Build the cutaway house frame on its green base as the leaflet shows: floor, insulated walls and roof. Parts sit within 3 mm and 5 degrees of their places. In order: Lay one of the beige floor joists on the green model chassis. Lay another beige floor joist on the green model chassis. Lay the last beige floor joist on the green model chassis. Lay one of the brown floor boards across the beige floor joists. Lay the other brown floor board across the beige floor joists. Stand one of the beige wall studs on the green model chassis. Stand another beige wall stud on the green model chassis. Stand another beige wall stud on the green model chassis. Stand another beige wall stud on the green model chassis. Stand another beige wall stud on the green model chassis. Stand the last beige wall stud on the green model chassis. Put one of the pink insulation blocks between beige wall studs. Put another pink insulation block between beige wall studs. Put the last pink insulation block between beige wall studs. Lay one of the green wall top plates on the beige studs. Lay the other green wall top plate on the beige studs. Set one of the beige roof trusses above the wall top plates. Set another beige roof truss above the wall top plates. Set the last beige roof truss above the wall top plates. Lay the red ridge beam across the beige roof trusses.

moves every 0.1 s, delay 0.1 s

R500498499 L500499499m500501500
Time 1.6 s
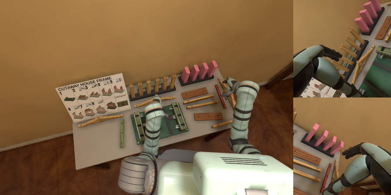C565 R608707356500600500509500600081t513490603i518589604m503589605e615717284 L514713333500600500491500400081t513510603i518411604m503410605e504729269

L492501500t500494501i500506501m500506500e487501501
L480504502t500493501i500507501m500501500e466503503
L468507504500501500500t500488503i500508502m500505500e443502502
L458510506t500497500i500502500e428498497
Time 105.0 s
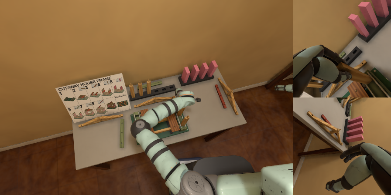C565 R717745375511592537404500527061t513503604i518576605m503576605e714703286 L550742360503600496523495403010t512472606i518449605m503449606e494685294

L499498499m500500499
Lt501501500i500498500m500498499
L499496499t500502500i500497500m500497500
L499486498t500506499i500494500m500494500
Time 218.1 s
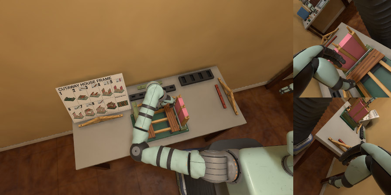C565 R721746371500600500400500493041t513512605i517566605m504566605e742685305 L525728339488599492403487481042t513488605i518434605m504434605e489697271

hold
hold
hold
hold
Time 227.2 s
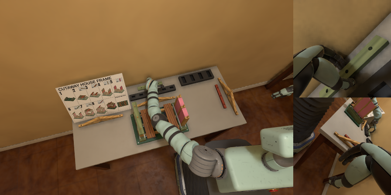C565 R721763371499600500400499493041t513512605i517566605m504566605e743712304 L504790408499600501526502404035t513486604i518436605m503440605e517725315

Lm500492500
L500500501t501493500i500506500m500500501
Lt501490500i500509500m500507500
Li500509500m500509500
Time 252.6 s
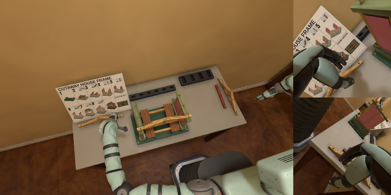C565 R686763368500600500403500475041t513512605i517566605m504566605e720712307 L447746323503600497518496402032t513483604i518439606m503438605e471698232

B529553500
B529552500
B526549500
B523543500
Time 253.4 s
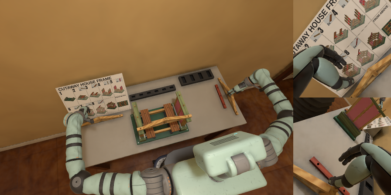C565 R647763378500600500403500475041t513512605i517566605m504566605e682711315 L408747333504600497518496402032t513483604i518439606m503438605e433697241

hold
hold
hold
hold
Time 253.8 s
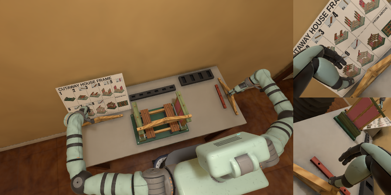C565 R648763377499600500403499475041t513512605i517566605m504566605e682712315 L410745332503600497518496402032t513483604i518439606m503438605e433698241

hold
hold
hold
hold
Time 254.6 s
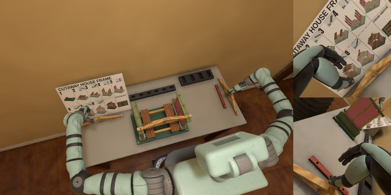C565 R649761381499600500403499475035t513516605i517563605m504563605e680711318 L409746332503600497518496402032t513483604i518439606m503438605e433698241

R510490522t500504499i500497499m500498499
R506501514501499499500t501513497i500491498m500494499
R503512504t500503500i500498500m500499500
R501509499t500497501i500502501
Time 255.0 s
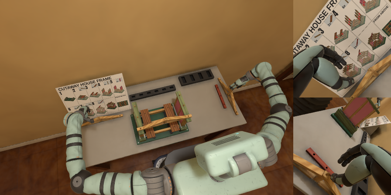C565 R652761387500600500403500474023t513523603i517557604m504560605e675710324 L409746333503600497518496402032t513483604i518439606m503438605e433698241

R500502498
hold
hold
hold
R500512500
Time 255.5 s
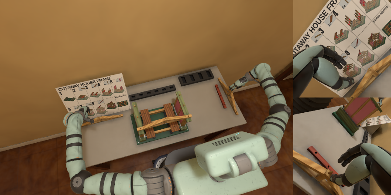C565 R652763387500600500403500474031t513518605i517561605m504561605e674712324 L409746332503600497518496402032t513483604i518439606m503438605e433698241

R500525500
R500529499
R500527499500500500500
R500516499
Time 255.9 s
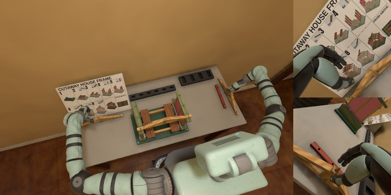C565 R651774387500600500403500474031t513517605i517561605m504561605e670718326 L409746332503600497518496402032t513483604i518439606m503438605e433698241

hold
hold
hold
Rt501508500i500494500m500494500
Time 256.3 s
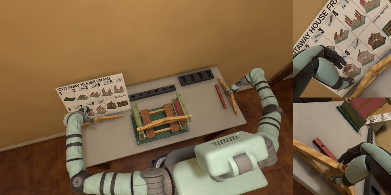C565 R651777387500600500403500474031t513517605i517561605m504561605e669718326 L409746332503600497518496402032t513483604i518439606m503438605e433698241

Rt501514500i500491500m500491500
Ri500491500m500491500
hold
Rt500506499i500496499m500497500
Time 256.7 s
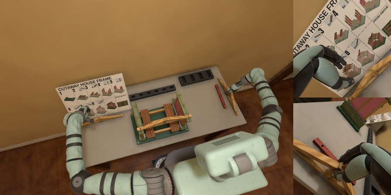C565 R651777387500600500403500474014t514527605i517554606m504554605e669718326 L409746332503600497518496402032t513483604i518439606m503438605e433698241

Rt500509498i500495499m499495500
Rt500514496i500493498m499493499
Rt500517495i500492498m499492498
Rt500518494i500491497m500491496
Ri500490496m501490494
Rt499519494i500489496m502491495
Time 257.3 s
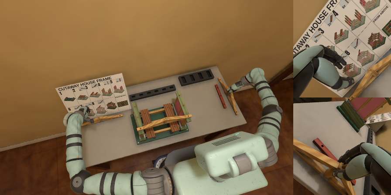C565 R651777387500600500403500474011t513529605i518552606m502552607e669718326 L409746332503600497518496402032t513483604i518439606m503438605e433698241

hold
R500496499
R497486498500503500500
R492474496500507500500
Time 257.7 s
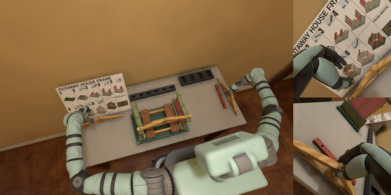C565 R651776387500600500403500475011t512528606i519551605m504552605e671718325 L409746332503600497518496402032t513483604i518439606m503438605e433698241

R482465492500512500500
R472461488500516501500
R467460485500518501500
R466460485500518501500
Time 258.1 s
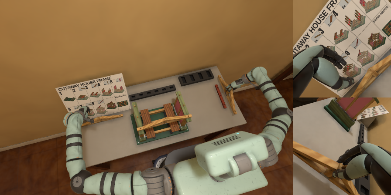C565 R642761384501600500400501495011t512528606i519551605m504552606e682711316 L409746332503600497518496402032t513483604i518439606m503438605e433698241

R466460485500518502500
R466460486500518502500
R466461486500518501500
R465460485500518501500
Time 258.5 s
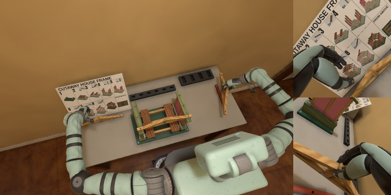C565 R629746378501600500402501519011t512528606i519551605m504552606e687703312 L409746332503600497518496402032t513483604i518439606m503438605e433698241

R465460485500518502500
R465460486500518502500
R465460486500518501500
R466460485500518501500
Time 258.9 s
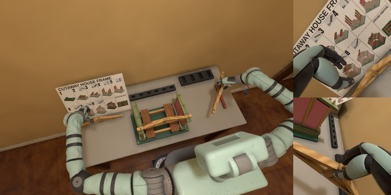C565 R613729372501600500411500546011t512528606i519551605m504552606e687691313 L409746332503600497518496402032t513483604i518439606m503438605e433698241

R466461486500518501500
R465462486500518501500
R464465485500519501500
R463470484500519501500
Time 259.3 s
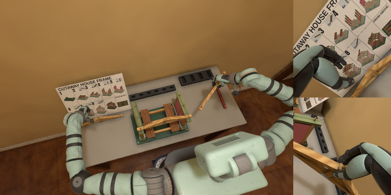C565 R595710364501600500430500571011t511528606i519551605m504552606e678682324 L409746332503600497518496402032t513483604i518439606m503438605e433698241

R460475483500518501500
R458479482500518501500
R455485481500517501500
R453491479500516501500
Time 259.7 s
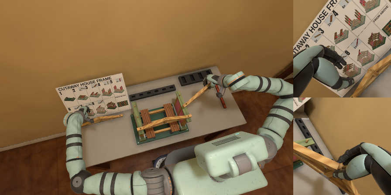C565 R580701358501600500449500586011t511528606i519551605m504552606e664675335 L409746332503600497518496402032t513483604i518439606m503438605e433698241

R452495479501513501500
R452498479501510501500
R453499479500508501500e441483509
R453500480500506501500
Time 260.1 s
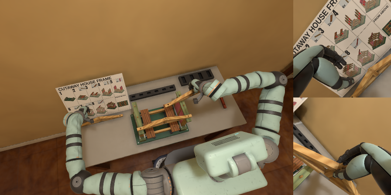C565 R555700348501600501469500595011t511528606i519551605m504552605e632661344 L409746332503600497518496402032t513483604i518439606m503438605e433698241

R453501480500503501500
R453502479
R453502480500500502500e448498493
R455502481e451502491
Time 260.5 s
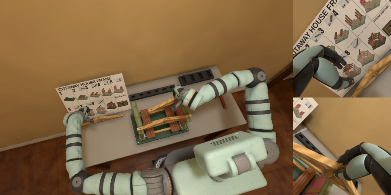C565 R533701339501600501474500596011t511528606i519551605m504552605e607656342 L409746332503600497518496402032t513483604i518439606m503438605e433698241

R467508485e463507493
R480513490e476511497
R492509495e489509500
Re496504500
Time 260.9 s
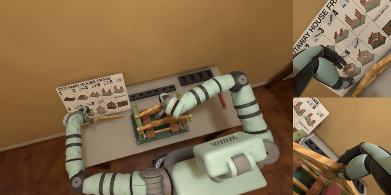C565 R520705333500600501474499596011t511528606i519551605m504552606e596658339 L409746332503600497518496402032t513483604i518439606m503438605e433697241

R502499499
hold
hold
hold
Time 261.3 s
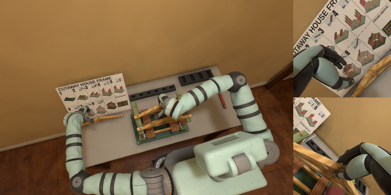C565 R520706333499600501473499596011t511528606i519551605m504552605e596658339 L409746332503600497518496402032t513483604i518439606m503438605e433698241

hold
R502498500500501500500
R502499500498504499500
R501501499495508499500
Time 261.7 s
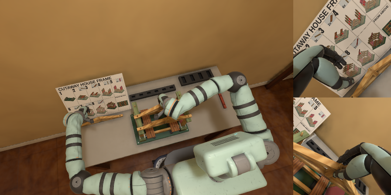C565 R520706333500600500475500597011t511528606i519551605m504552606e595658339 L409746332503600497518496402032t513483604i518439606m503438605e433698241

R501504499495508499500
R501507499
R502507500
hold
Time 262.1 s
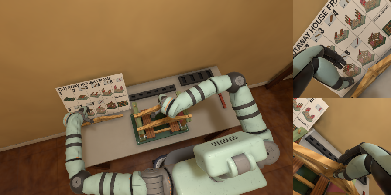C565 R520708333501600494483506598011t511528606i519551605m504552605e594657338 L409746332503600497518496402032t513483604i518439606m503438605e433698241

R502499499
hold
hold
hold
hold
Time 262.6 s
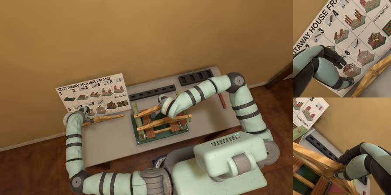C565 R520709333501600495483506598011t511528606i519551605m504552605e594658338 L409746332503600497518496402032t513483604i518439606m503438605e433698241

hold
R502498499
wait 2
R501500499
R501503499
R502505499
R502505499e497508502
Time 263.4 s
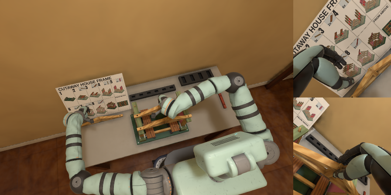C565 R520711333501600495483506598011t511528606i519551605m504552605e594659339 L409746332503600497518496402032t513483604i518439606m503438605e433698241

R501506499e497508502
R501506499e497506501
R502506499e498508502
R502506499
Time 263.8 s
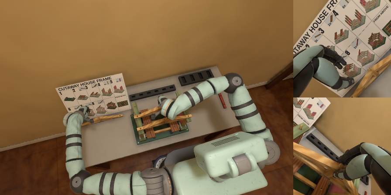C565 R520714333501600495483506598011t511528606i519551605m504552605e593662340 L409746332503600497518496402032t513483604i518439606m503438605e433698241

hold
hold
hold
R502499499t499504499i499500500m500499500 L507506502501499501500
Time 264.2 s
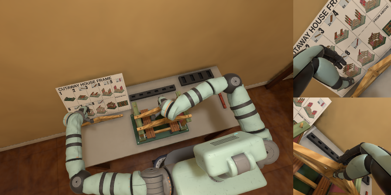C565 R520716333501600495483506598011t511528606i519551605m504552605e593663340 L409746332503600497518496402032t513483604i518439606m503438605e433698241

Rt500501500 L512515506501497501500
Rt500499500i500501500m500501500 L516524508502495502500
R501498500 L518529508502494503500
Rt500499500i501501500m500502500 L513527505502496502500
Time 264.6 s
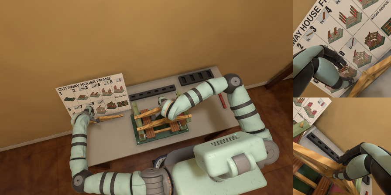C565 R520716333501600495483506598014t511526606i519552605m504553606e593663340 L414755336501600499524499403032t513483604i518439606m503438605e433701241

R501496499t500498500i501502500m500502500 L506522501
R501484498t501494499i500506500m500505500 L502511498
R503473499t501490498i499511500m500510499 L501502498
R512475504500495500500t502492498i499509500m500508499 L501498499
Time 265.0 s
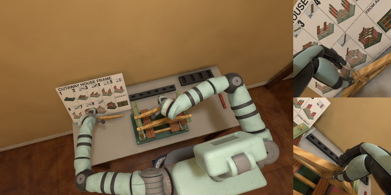C565 R520711333501600495483506598021t511523606i519556605m504557606e593661339 L416763336500600500526500403032t513483604i518439606m503438605e434707242

R522484510500488500500t501495499i499504500m500503500
R533500517500484500500t501499500i499500500e542526520 Le501502502
R540514521500483501500e550541522
R543521521500482501500e556546517
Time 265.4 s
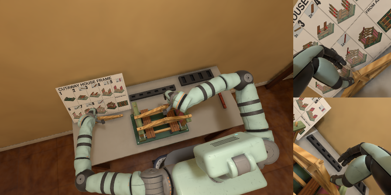C565 R533709340501600495461505592033t512517605i518562605m504562606e612668346 L416763337500600500526500403032t513483604i518439606m503438605e434707242

R543522521501482500500e556546509
R542521521501483500500e556545501
R542522520500482500500e556544493
R543523520500482500500e555541486
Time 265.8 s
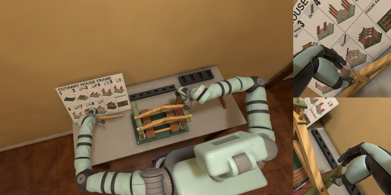C565 R551719350501600496437504578032t512517605i518562605m504562606e638688348 L416763336500600500526500403032t513483604i518439606m503438605e434707242

R543523521501482500500
R543523522501482500500
R543522522500482500500
R543523521500482500500
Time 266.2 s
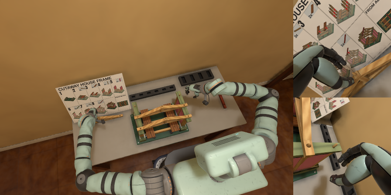C565 R568729359502600497420503561032t512517605i518562605m504562606e656698341 L416763336500600500526500403032t513483604i518439606m503438605e434707242

R543523521501482500500
R543522522501482500500e524515478
R543522522501482501500
R543523521501481500500
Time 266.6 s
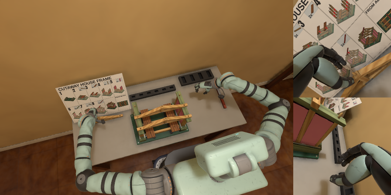C565 R589741371501600498406501533032t512517605i518562605m504562606e673707327 L416763336500600500526500403032t513483604i518439606m503438605e434707242

R543523521501481500500
R542523521500482500500
R541523521501482500500
R541523521501482500500
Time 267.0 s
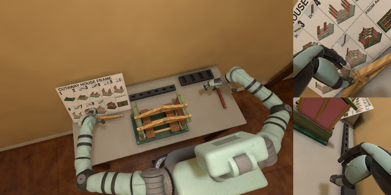C565 R605750380500600499400500509032t512517605i518562605m504562606e675710324 L416763336500600500526500403032t513483604i518439606m503438605e434707242

R539523520501482499500
R530522515501485499500
R519520509501490499500
R509511504501495499500
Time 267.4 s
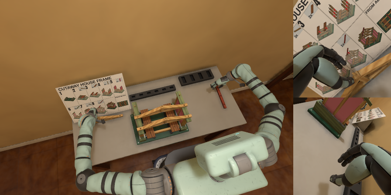C565 R620761388499600499401499485032t512517605i518562605m504562606e670714327 L416763337500600500526500403032t513483604i518439606m503438605e434707242

hold
R500498499
hold
hold
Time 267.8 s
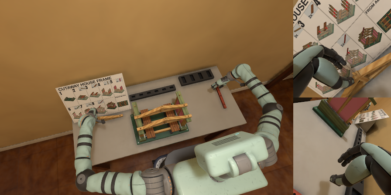C565 R622763389500600500402500483032t512517605i518562605m504562606e669716328 L416763336500600500526500403032t513483604i518439606m503438605e434707242

hold
hold
hold
R499499499
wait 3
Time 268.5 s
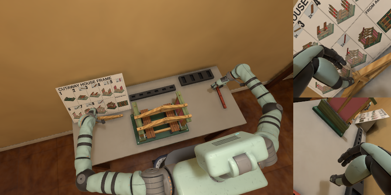C565 R621763389500600500402500483032t512517605i518562605m504562606e668716328 L416763336500600500526500403032t513483604i518439606m503438605e434707242

L501512500
R501498499 L501525500
L501529501
L501527501
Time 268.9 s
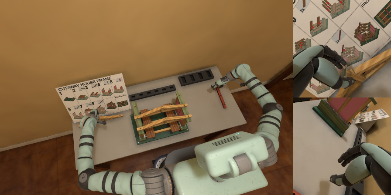C565 R621763389500600500402500483032t512517605i518562605m504562606e669716328 L416772337500600500526500403032t513483604i518439606m503438605e436713244

L501515499
L501503499
hold
hold
